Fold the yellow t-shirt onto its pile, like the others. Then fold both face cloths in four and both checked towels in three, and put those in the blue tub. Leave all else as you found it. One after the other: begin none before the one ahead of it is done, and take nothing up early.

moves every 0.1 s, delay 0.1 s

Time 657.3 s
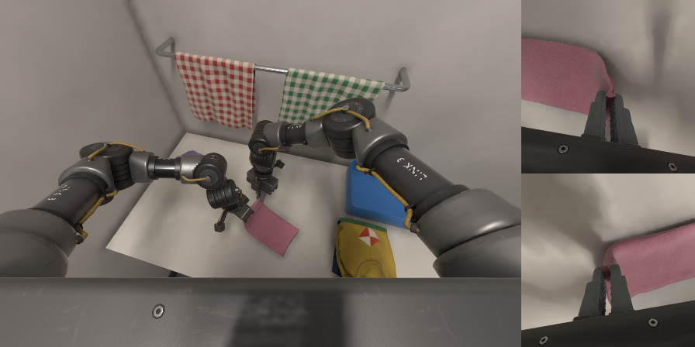C556 R503672334494597477579490439008e554571328 L490672317522597511424510564008e415592318 E500556

R514487488501501503500 L513487488502499502500e525491510
R515490487502501502500 L514490487502499503500e530487512
R516492488 L515493486e532484512
R515494488501500501500 L514495487501500502500e531483511
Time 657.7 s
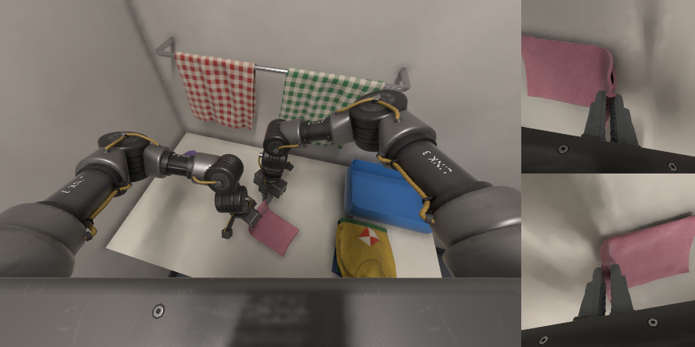C556 R509667329490597479578494438008e567568330 L496667312519597514423506564008e426587322 E500556

R513496488501500502500 L512496488e530484508
R511497491 L509497491500500502500
R508499493 L507499493
R504499497 L504500496
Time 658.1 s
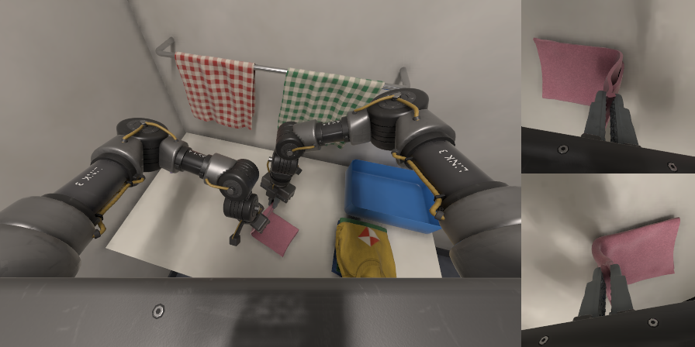C556 R514666325489597480578497438008e574567329 L500666308517598515423504564008e436582325 E500556

L501500498
hold
hold
hold
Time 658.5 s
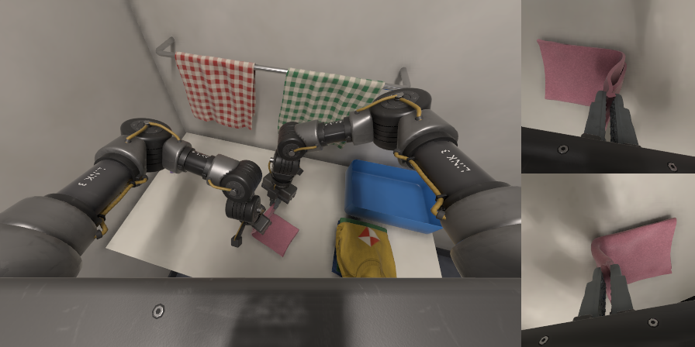C556 R515666324489597480578496438008e575567329 L501666308517598514423504564008e437582325 E500556

R503501497 L503501497501499500500e507497501
R506502495 L506501494e514494502
R510503492501500501500 L510502492e520492502
R512504489 L512504490500500501500
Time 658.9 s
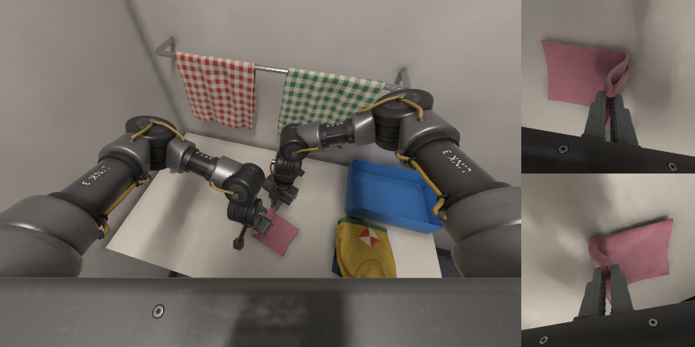C556 R517667322488597480578497438008e578568329 L503667306517597515423503563008e442580325 E500556

R514506488501501501500 L514506488501500501500
R514507487 L514507487501499501500
R514509487 L514509488501499501500
R513511488501500501500 L514511488
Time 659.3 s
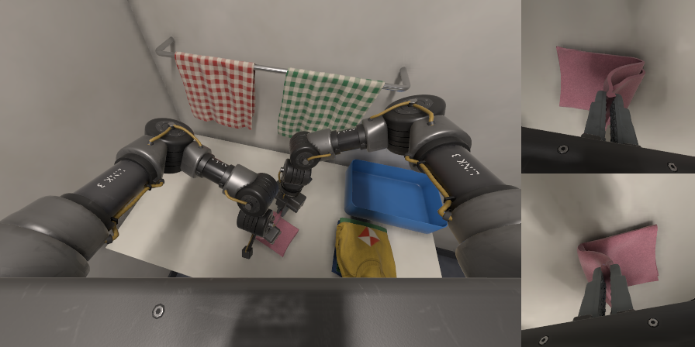C556 R523670317487597481578498437008e584571327 L509670301515597517422501563007e452583323 E500556

R512513488 L513512489501500501500
R513514489 L512513490
R512515490 L511515489
R510516491501500501500 L510516491
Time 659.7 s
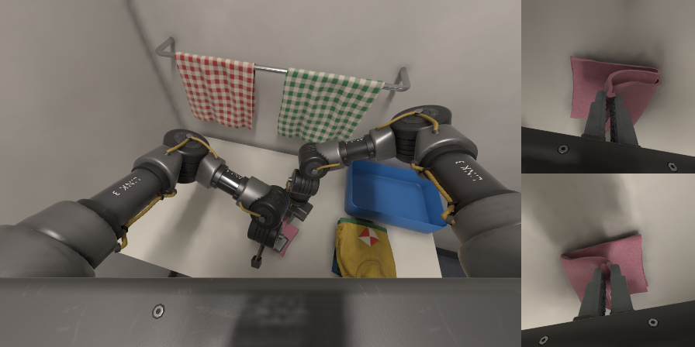C556 R528676313486597482578500437008e590576325 L515676296514597517422500563007e459589319 E500556

R508516492 L509516492e507517489
R507514494 L507515493
R505511495 L505511495
R503508497 L503508497
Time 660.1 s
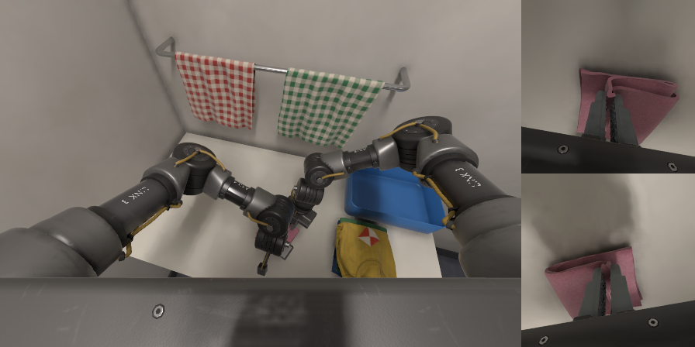C556 R531682310486597483578501437008e592580323 L518682293514597517422500563007e461595316 E500556

R502505499
L500502499
hold
hold
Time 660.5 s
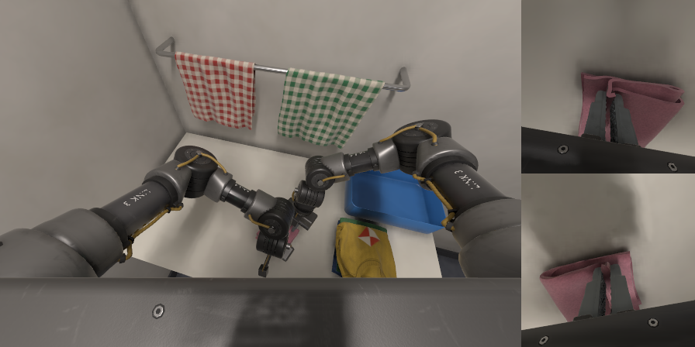C556 R532683309485597483578501437008e593581322 L518683293514597518422500563007e461596315 E500556

R502500498500500500514 L502500498500500501515
R504500497 L504500497
R505500496e502498500 L505500496500500500500
R505500495 L505500496
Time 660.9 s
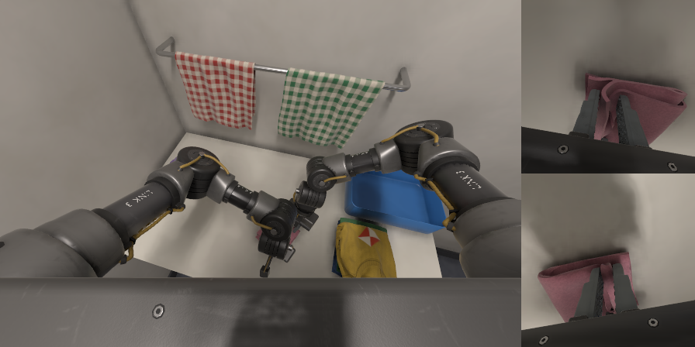C556 R533683308485597483578501437022e594581322 L520683292514597518422500563023e463596314 E500556

R504500496 L505500496
R504500496 L504500496
R505500496 L505500496
R505500496 L505500496
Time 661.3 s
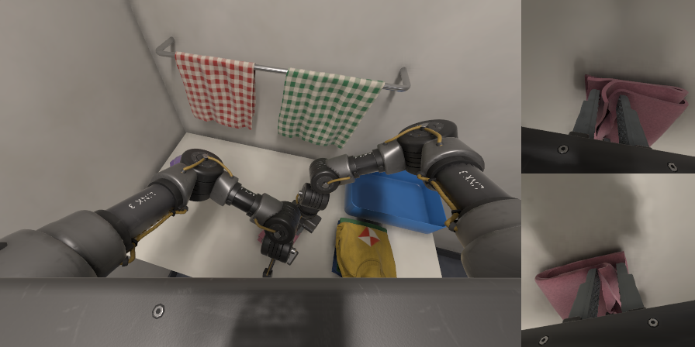C556 R535683307485597483578501437022e596580321 L522683290514597518422500563023e466597313 E500556

R505500496 L505500496
R505500496 L505500496
R504500496 L505500496
R504500496 L504500496
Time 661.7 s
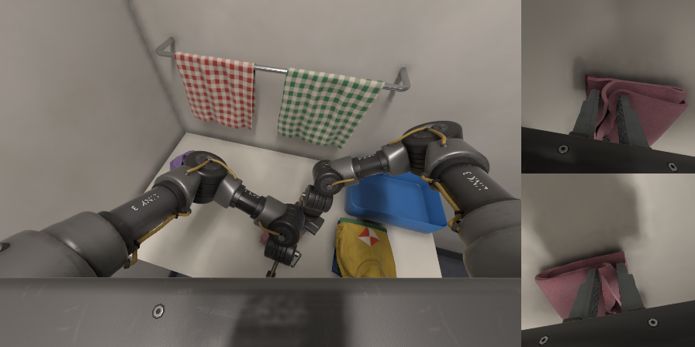C556 R537683305485597483578501437022e598581321 L524683288514597518422500563023e468597312 E500556

R503500497
hold
L500500500
hold
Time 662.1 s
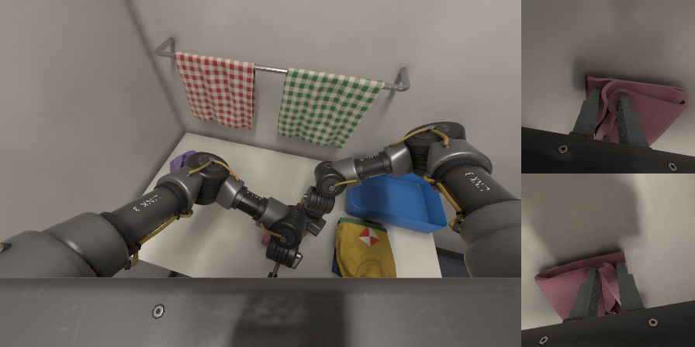C556 R538683304485597483578501437022e599581320 L525683288514597518422500563022e469597311 E500556

R500499500 L500499500
R501494499 L502494499
R502487498500500499503 L503487498
R501481499501501498500 L501481498498500500500
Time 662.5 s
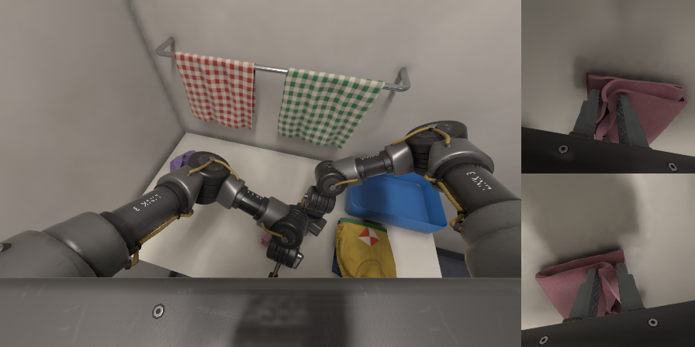C556 R538680304486598483578500437024e600579321 L525680287514597518422500563022e470596312 E500556

R497478500503501498504 L496478499495501500500e497483511
R487476504506500497500 L485477501493502500500e488473519
R478477506508500495504 L473478502491502501500e474473523
R474480507510500495500 L465480504489502501500e461480521
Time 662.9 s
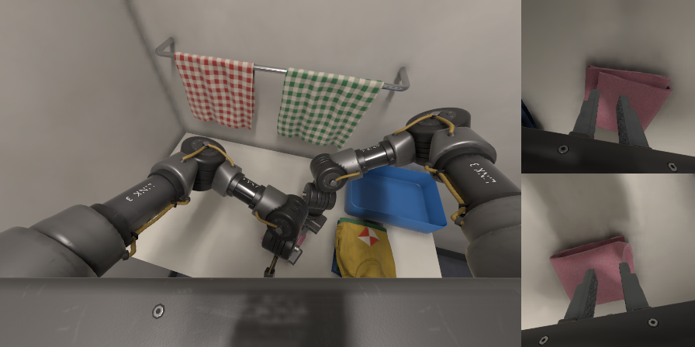C556 R533671305490599491577502437032e592572325 L519671287514599508423506564022e464586319 E500556

R473484508509500495503 L461483505489502501500e455484518
R478489507506500495500 L463487505493504501500e463478516
R483494505502500496503 L466489506497506503500e475475513
R486496503500500496500 L467490506500506504500e480479509
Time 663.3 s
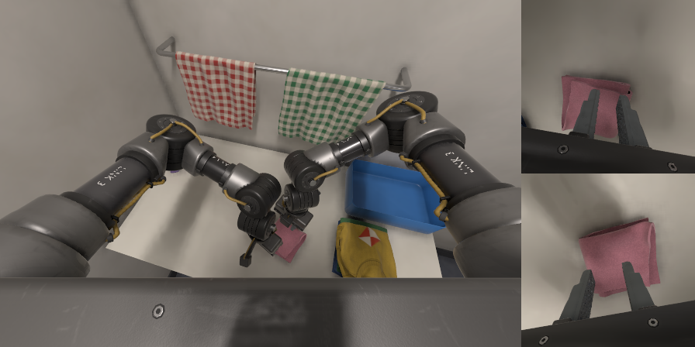C556 R525665308497600500578503437038e577568329 L504664290512599497427511568022e449577326 E500556

R488496503499500496500 L468490506501506504500
R487497504499500497500 L466492507501507504500
R487498504499500497505 L464493507501507503500
R489498503499500496500 L463493508501507503500
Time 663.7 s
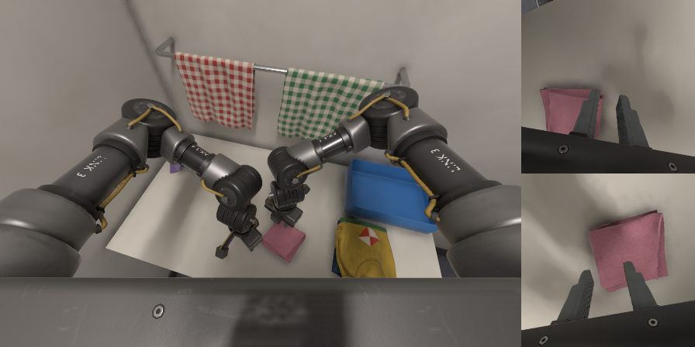C556 R519664309502600499578498437043e567567330 L489661292507600498434506575022e438572328 E500556

R491498502499500496500 L464494508502506504500
R492499501499500497500 L467496508502506504500
R494499501499500498503 L471498507501506503500
R497499502500500498500 L476499506500504502500
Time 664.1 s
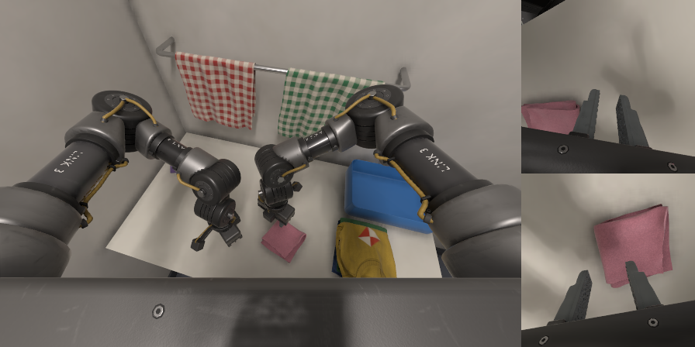C556 R515664310507600497577493437046e560566330 L474659296502600500441501581022e427568328 E500556

R498500501500500498500 L483499505500503502500
L491500503
R500500500
hold
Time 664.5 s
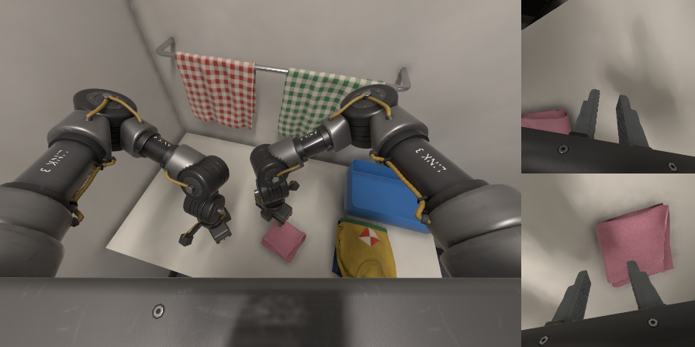C556 R515664310509600497577491437046e559566329 L470659297500600499443501582022e423567328 E500556

hold
R500504498499500499500
R500508495498501499500
R501512492497501498500
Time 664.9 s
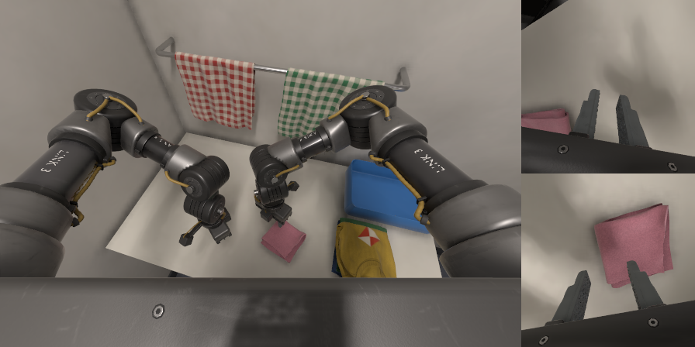C556 R515665310510599496577490437046e558567329 L470659297500600499443500582022e423567328 E500556

R502516491496501497500e492510497
R501520491495502496500
R500522492495502496500
R501523495495502497500
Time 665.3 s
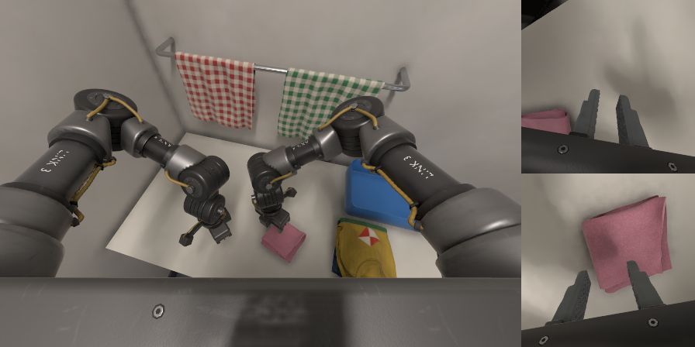C556 R515674306515598489574481436046e554573327 L470659297500600499443500582022e423567328 E500556

R500523498496501498500
R501521499
R500519500
R500515500
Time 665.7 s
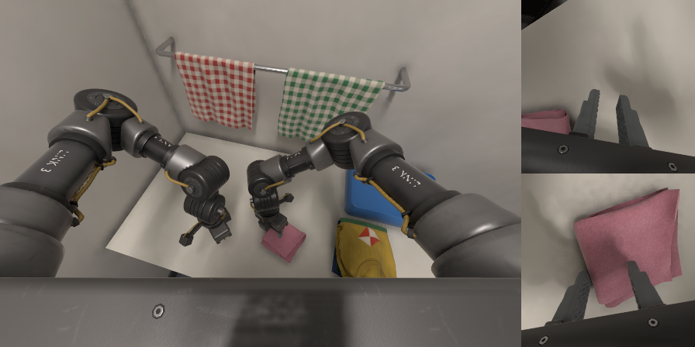C556 R515683305517597485573477436046e552580325 L470659297500600499443500582022e423567328 E500556

R500511500
hold
R500502500
hold
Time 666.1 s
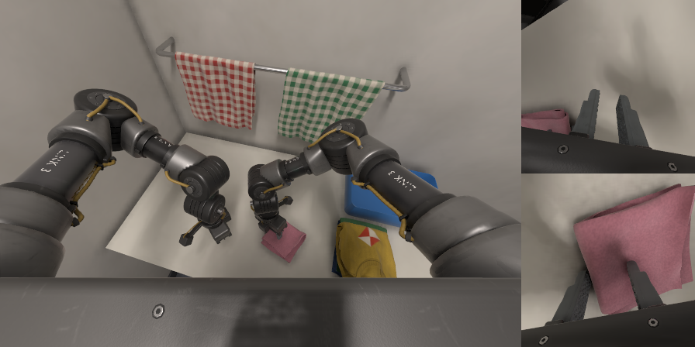C556 R515686305517597485573478436046e552582324 L470659297500600499443500582022e423567328 E500556

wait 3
R500501500
R500502500
hold
hold
R500501500500500500493
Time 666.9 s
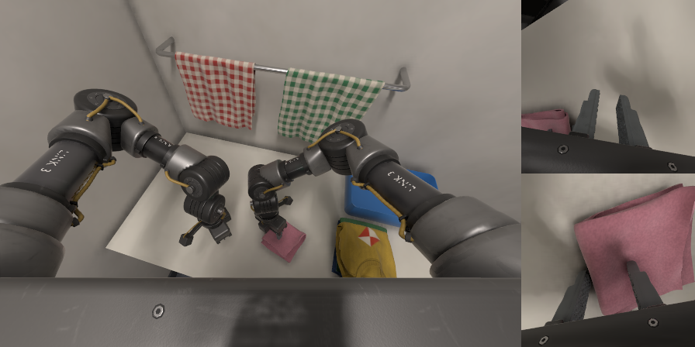C556 R515687306517597485573477436046e552583324 L470659297500600499443500582022e423567328 E500556

R501502499
R502502498500501500487
R502501498
R502502498500500500493
R503502497
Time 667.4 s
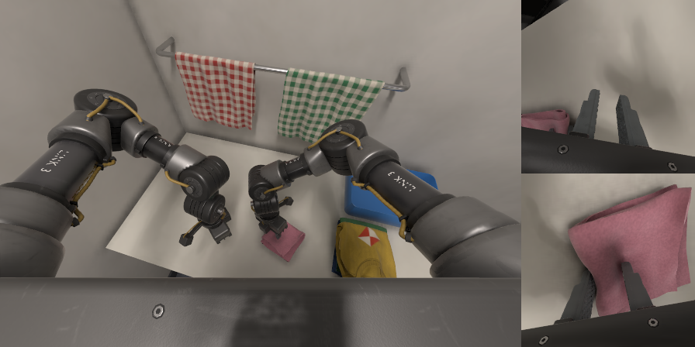C556 R516687305517597485573477435028e552583324 L470659297500600500443500582022e423567328 E500556

R503503498500500499493
R503503498
R503503498500500500492
R504503498499500500500
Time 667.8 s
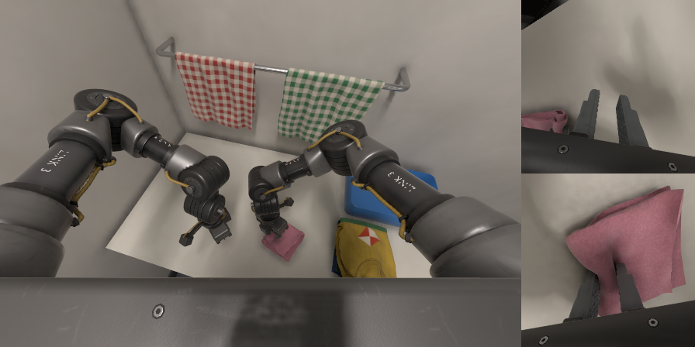C556 R517687304518597484573476436017e552583324 L470659297500600500443500582022e423567328 E500556

R503503498499500500492
R504503497500500499500
R504503497500500499494
R504503497500500499494
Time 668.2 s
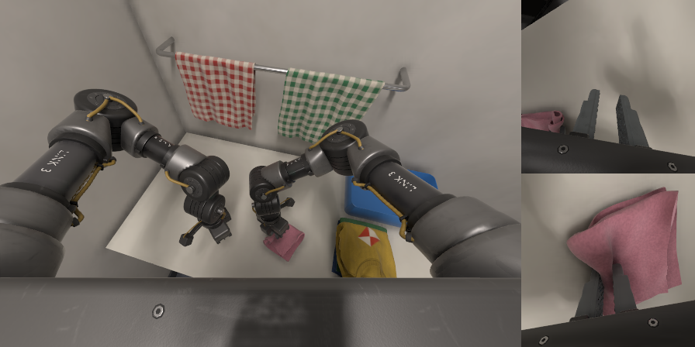C556 R518686303519597484572475436011e552583324 L470659297500600499443500582022e423567328 E500556

R504504497499500500494
R503503498499500500494
R503502499500501500495
hold
